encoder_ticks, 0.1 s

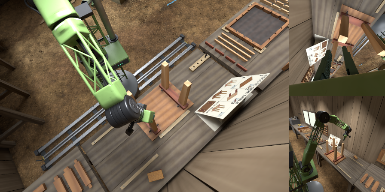R joints -3 22 100 22 60 37, 776 118 450, -1 33 -94, -72 -66 -22, 31. Torso joints 643. Base. Camera 965 89 1157, -38 7 -92, 48 87 -13
2013,2303,3182,2303,2727,2469,31,643,0,0,2048

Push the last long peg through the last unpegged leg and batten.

2012,2303,3182,2303,2727,2470,31,643,-2,8,2079
